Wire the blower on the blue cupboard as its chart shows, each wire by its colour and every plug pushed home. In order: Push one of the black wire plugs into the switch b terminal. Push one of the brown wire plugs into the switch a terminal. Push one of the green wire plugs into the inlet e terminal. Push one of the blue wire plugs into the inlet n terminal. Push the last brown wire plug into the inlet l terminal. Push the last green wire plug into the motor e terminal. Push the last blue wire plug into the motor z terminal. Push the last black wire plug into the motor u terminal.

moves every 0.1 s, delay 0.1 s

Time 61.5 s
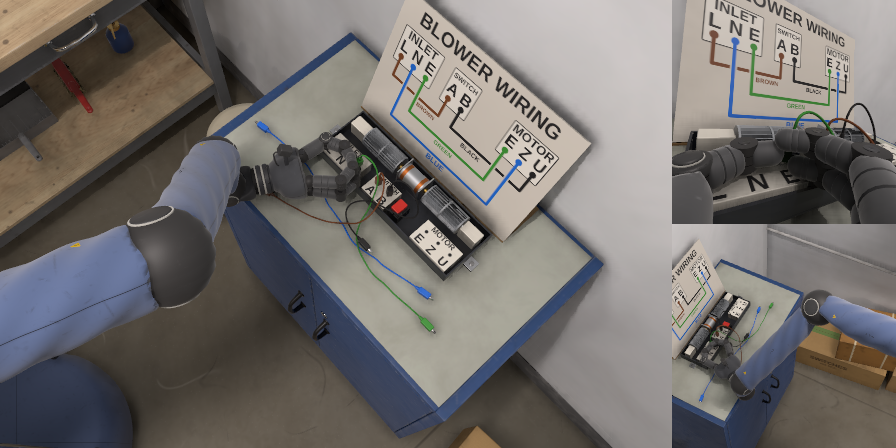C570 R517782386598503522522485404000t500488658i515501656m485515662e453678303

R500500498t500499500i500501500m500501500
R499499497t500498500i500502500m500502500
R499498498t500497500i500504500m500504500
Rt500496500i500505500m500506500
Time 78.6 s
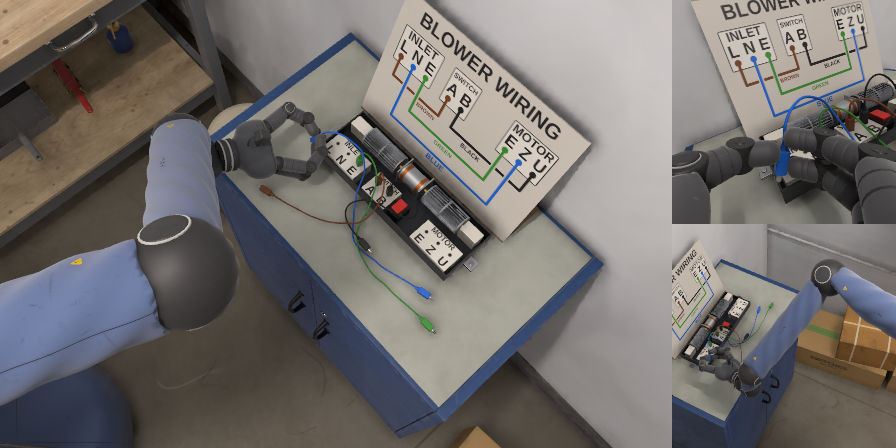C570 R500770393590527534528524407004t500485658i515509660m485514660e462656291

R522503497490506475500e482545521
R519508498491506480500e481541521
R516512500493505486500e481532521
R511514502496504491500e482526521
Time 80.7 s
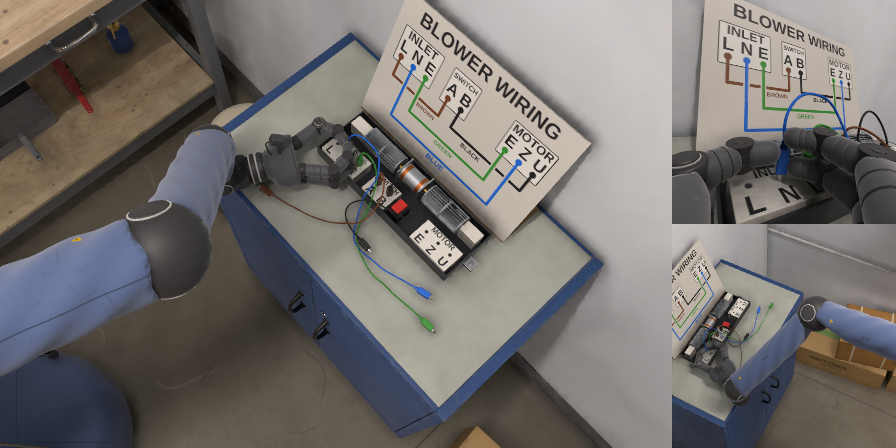C570 R514779392598497522521492403004t500485659i515509660m485514660e450681306

Rt500505498m500495498
Rt500505497
R498500499t500507497i500494497m500494497
R498502499t500511494i500491495m500490495
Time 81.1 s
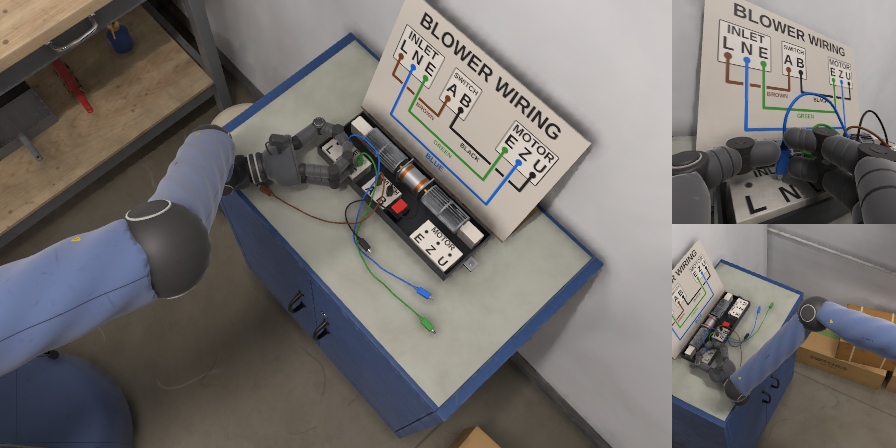C570 R514779392598497522521492403004t500485659i515509660m485514661e450681306

R498504499t500514492i500488493m500487493
R498506499
R498508499i500488493
R498510499t500514491m500487493
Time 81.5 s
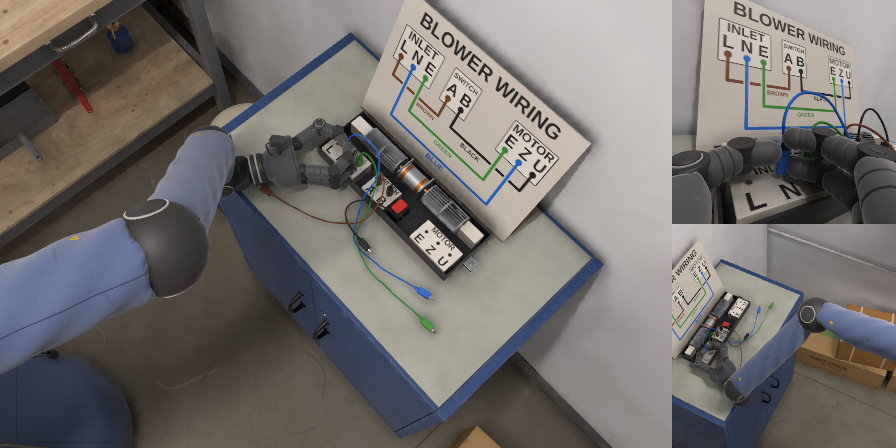C570 R514780392598496522521492403002t500486658i515508660m485514660e449682307

R498509499
R498507499
R498507499499500500500
hold
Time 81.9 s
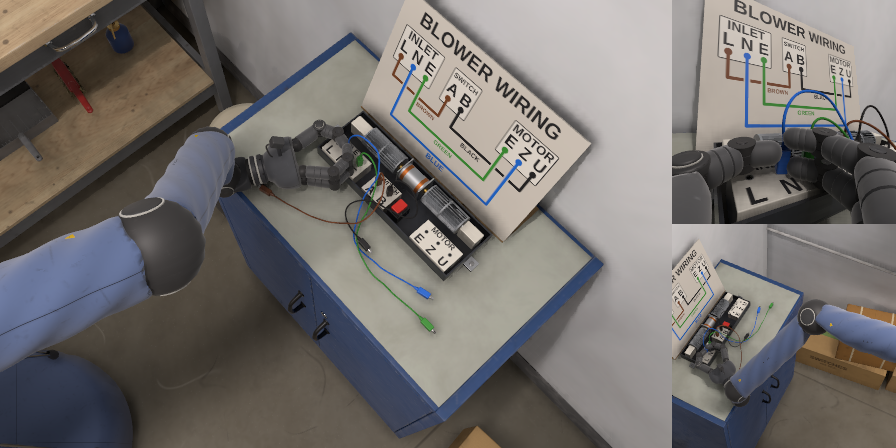C570 R514781392598496522521492403002t500486658i515508660m485514660e448683308

hold
R498506499t500510494i500490495m500489495
R498504499t500507496i500492496m500492496
R498502499t500505497i500494497m500494497
R498499499t500504498i500495498m500495498
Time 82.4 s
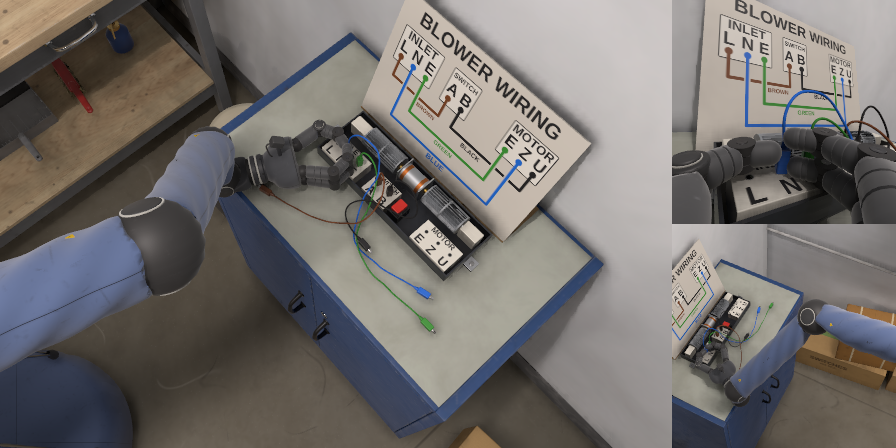C570 R514781392598497522521491403003t500486658i515509660m485514661e448683308

R498497499t500503498i500496498
R498496500t500503499i500496499m500496498
Ri500497499
Rt500502499m500497498
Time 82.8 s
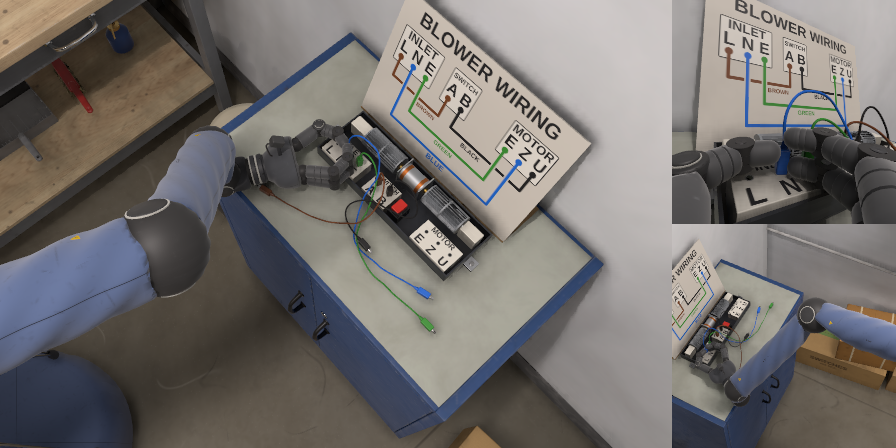C570 R514781392598497522522491403004t500485659i515509660m485514661e449682307

R498496499
hold
Rt500502499i500498499
Rm500497499
Rt500501499i500499499m500498499
Rt500498499i500504499m500501499
Rt500495500i500510500m500505499
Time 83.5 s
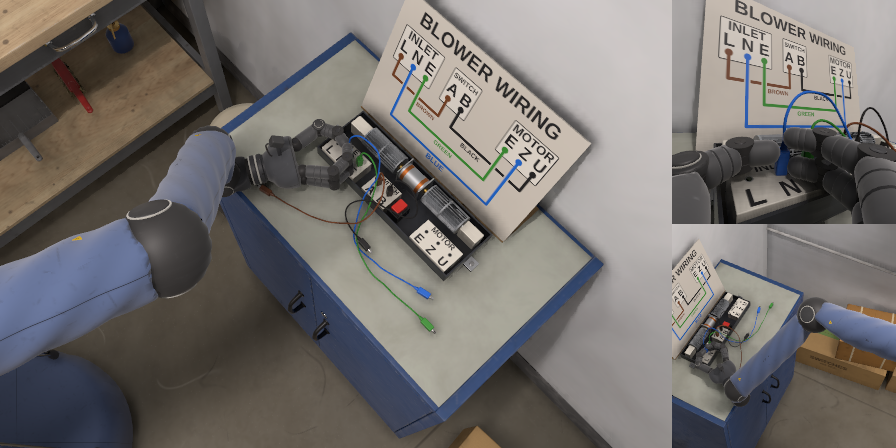C570 R514781392598497522521491403005t500484659i515509661m485514661e449682306

Rt500494500i500511500m500506499
hold
hold
Ri500502500
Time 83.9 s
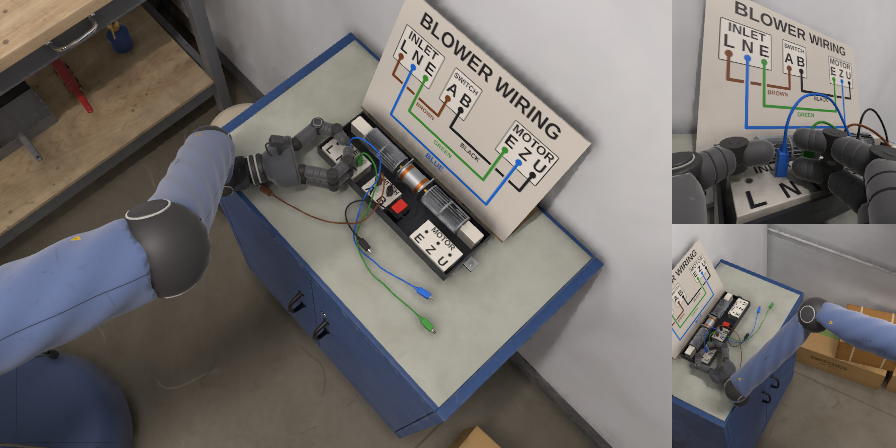C570 R514780392598497522521491403018t500479659i515519660m485519660e449682306

hold
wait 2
R497498499
R495497499
R490494498501499501500
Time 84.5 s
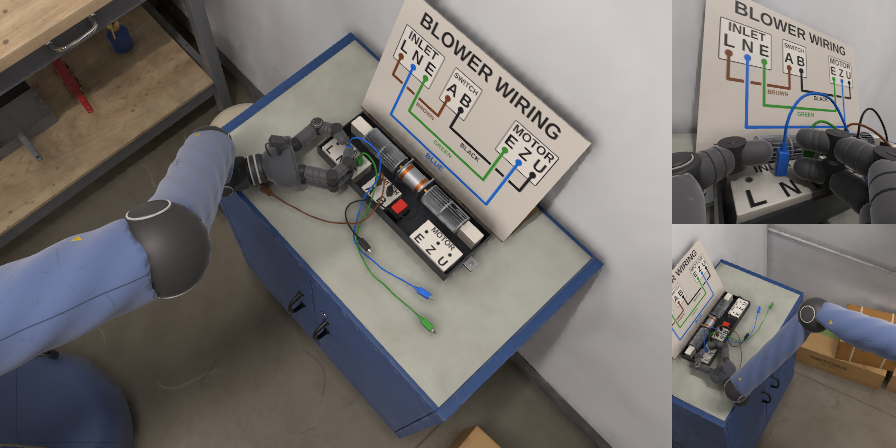C570 R513780392598497522521491403020t500478659i515520660m485520660e449682306

R485489496502499503500
R480482494503498508500
R478476493505496512500
R478474492507495517500
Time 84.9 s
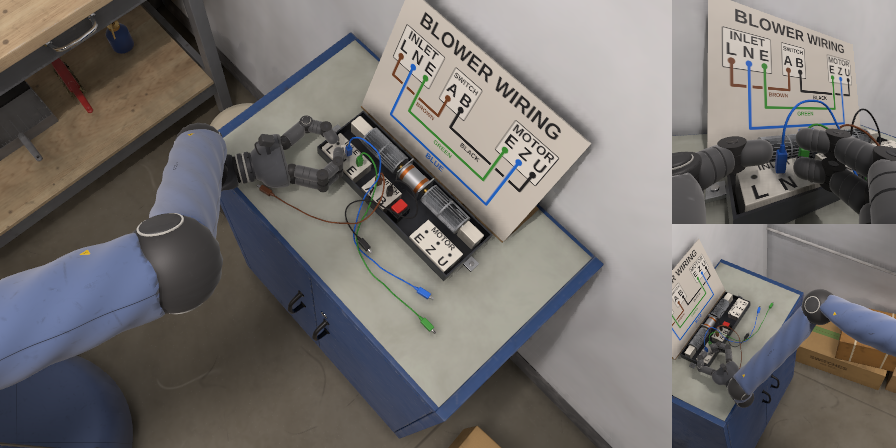C570 R507776391597504524524496403020t500478659i515520660m485520660e453679300

R479478491509494522500
R481484491510495527500e519434480
R482489490510496530500e519438468
R483493489509497531500e521452455
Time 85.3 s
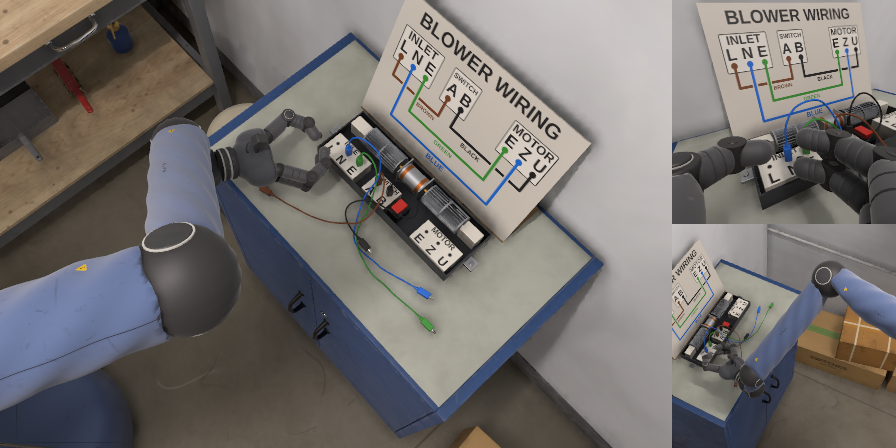C570 R499769388589529534529518406020t500478659i515520660m485520660e462658290

R483494488508497532500e520462447
R481494489507499533500e517476446
R480492490505501534500e514496439
R480494491502503533500e512506449
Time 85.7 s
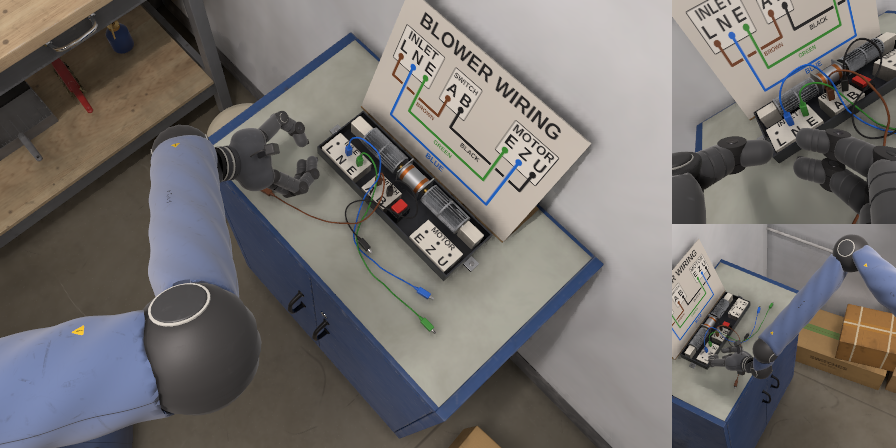C570 R491768384569560540517541410020t500478659i515520660m485521660e470644269

R481498490500505533500e507503464
R480503491497507532500
R479508490493509531500
R479513490489511529500
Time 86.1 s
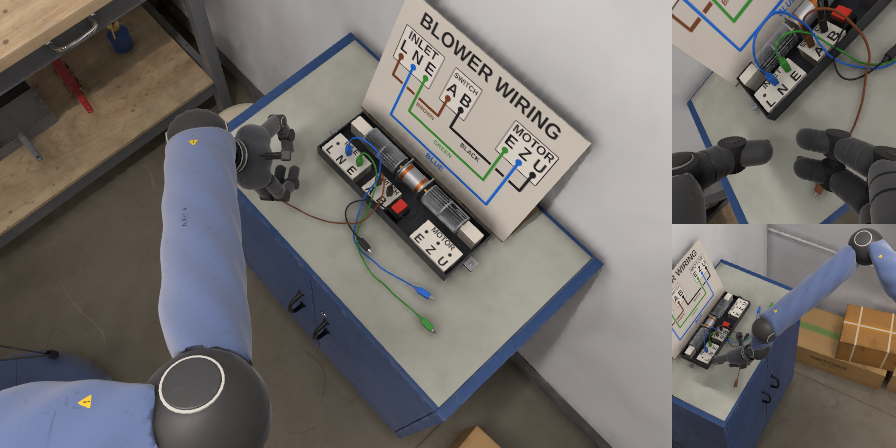C570 R483769380540585536491542410020t500478659i515520660m485521660e472645255

R480516491486513526500
R482520492484513523500
R484523493484511518500e491512541
R488525496486509513500e489512540
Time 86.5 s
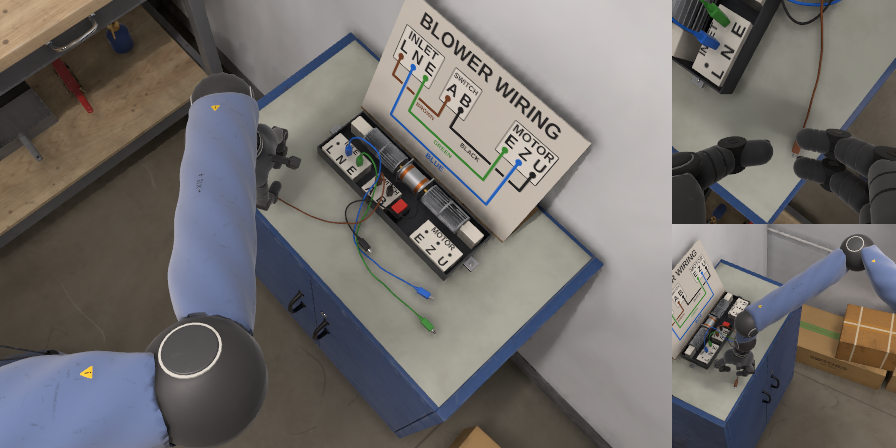C570 R475777375512598515464518408020t500478659i515521660m485521660e471647262

R492527498489507509500
R496523499493504505500
R497519498496502502500
R499508500498501501500
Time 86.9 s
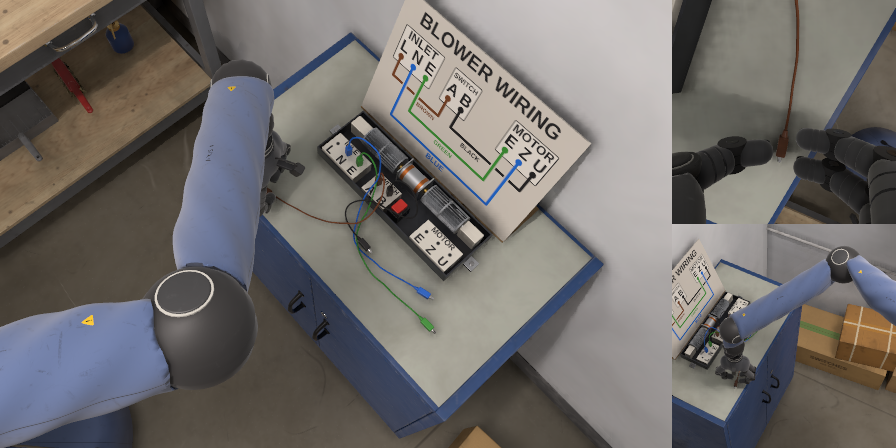C570 R472788374501600501456501410020t500478659i515521660m485521660e468652276

hold
hold
hold
hold
R498502500
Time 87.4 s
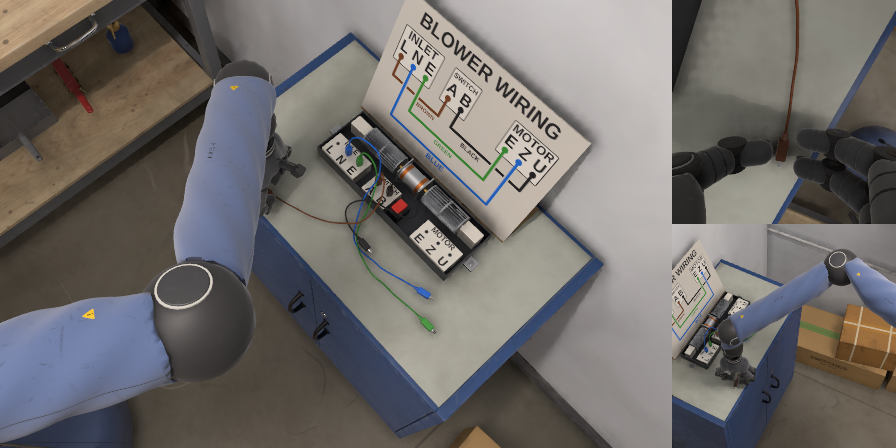C570 R472790374500600500455500411020t500478659i515521660m485521660e467654278

R498507500
R498511500
R498511501501500499500
R498509500
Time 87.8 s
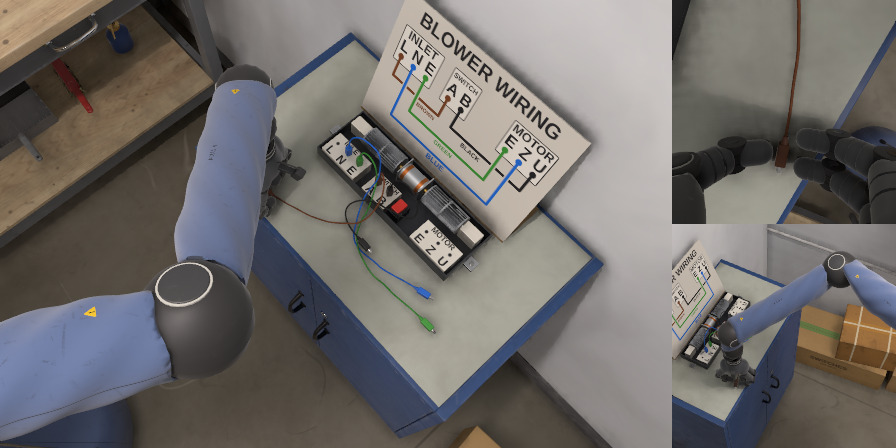C570 R472793375500600500455500411020t500478659i515521660m485521660e466656279

R499506499
hold
hold
Rt500505500i500496500m500497500
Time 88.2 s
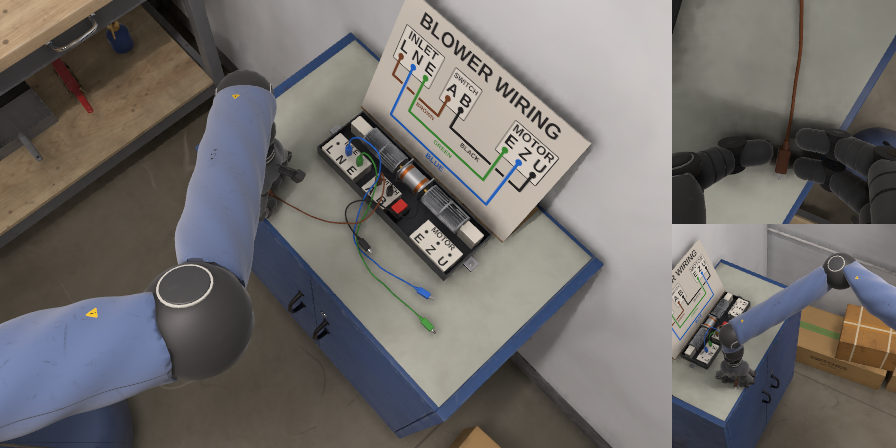C570 R472795375501600500455501411020t500478658i515520660m485520659e466657279

Ri500495500m500496500
Rt500505500
Rt500503501i500496501m500496501
Rt500503501i500496501m500496501
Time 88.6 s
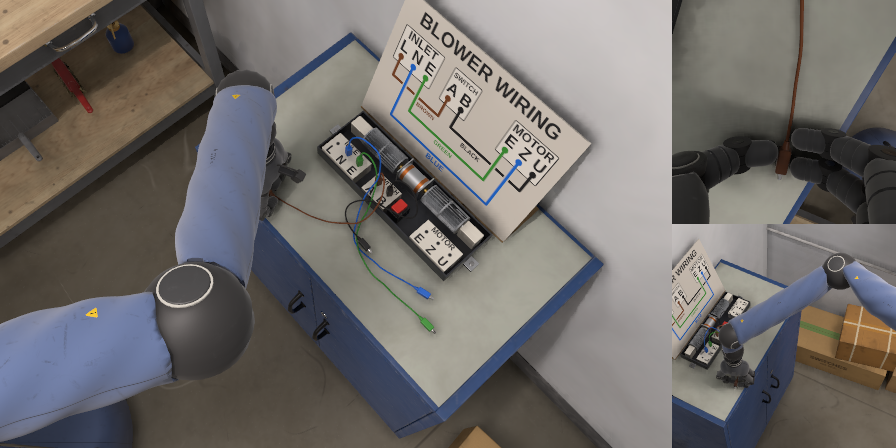C570 R472795375501600500455501411011t500483658i515516659m485517659e466658279

Ri500496501m500496501
Rt500499500i500495500m500499500
Ri500495500m500501500
Ri500495500
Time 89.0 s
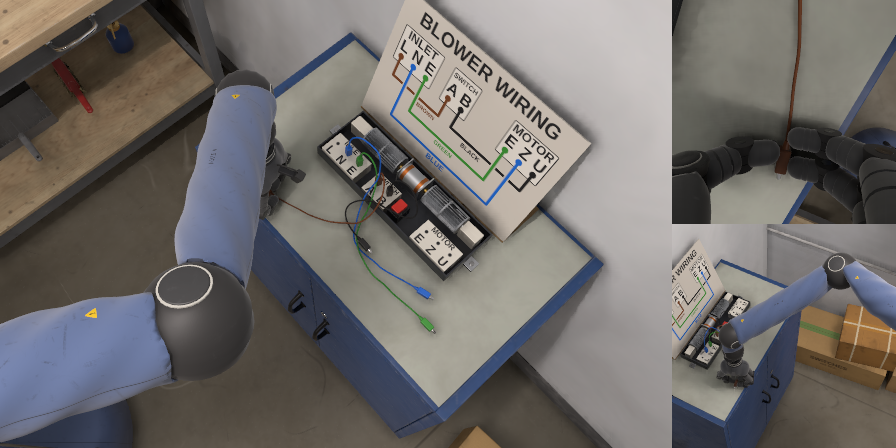C570 R472795375501600500455501411007t500484659i515512660m485514660e466657279

R498501500t500502499i500499499m500499500
Rt500504499i500499499m500497500
Rt500506498i500498498m500496499
Rt500505498m500496499
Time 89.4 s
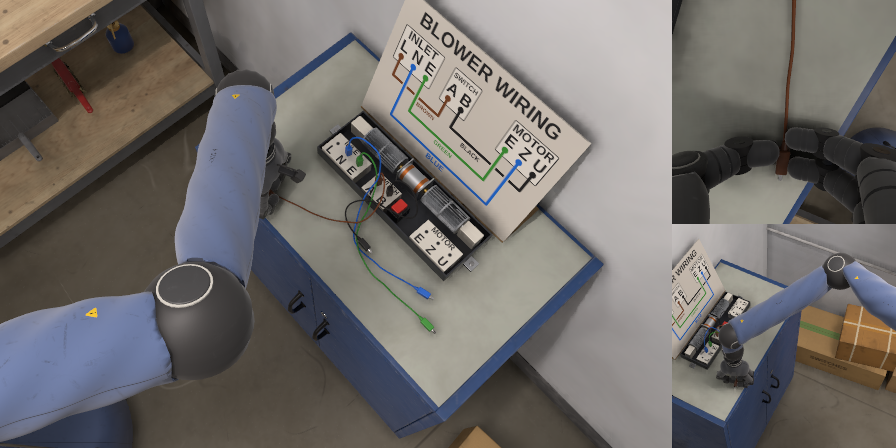C570 R472795375501600500455501411006t500484658i515510660m485514659e466658279

Rm500496499
hold
hold
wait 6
R498499499
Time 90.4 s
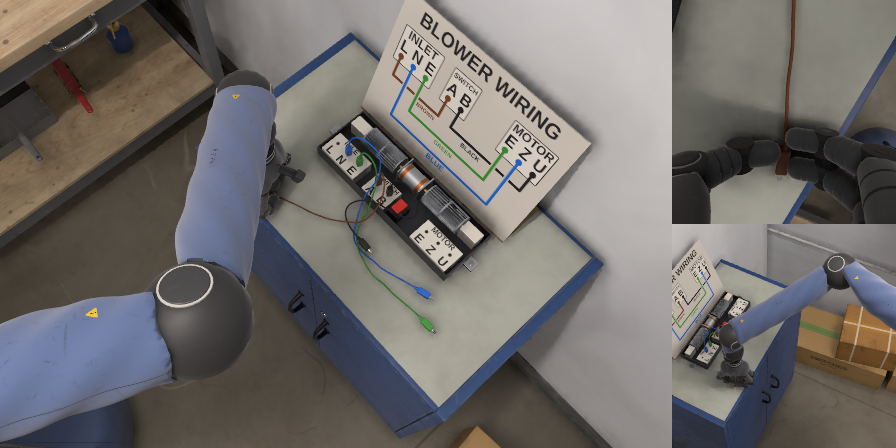C570 R472795375501600500455501411005t500485658i515510659m485514659e466658279

R498496499
R499490500
R499483500501499499500
R499475500504497496500t500503499i500498499m500497499
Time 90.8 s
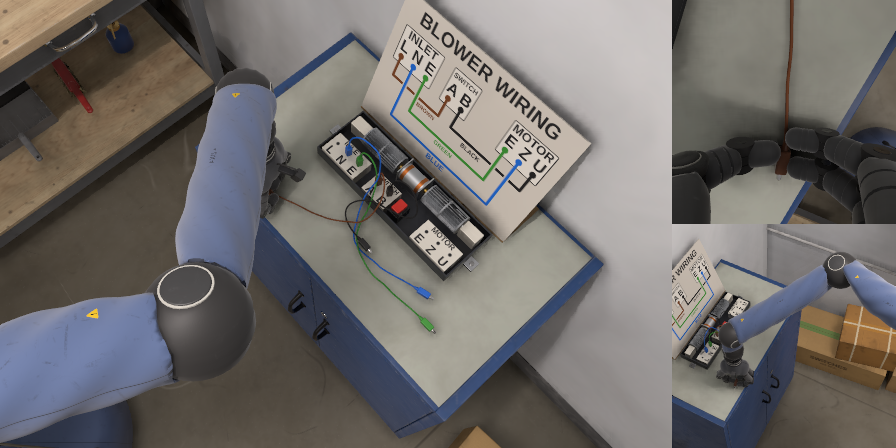C570 R472793375501600500455501411005t500485658i515511659m485514660e466657278

R500469501507495492500
R504466502510492487500
R506469504512490483500
R509473507513490480500
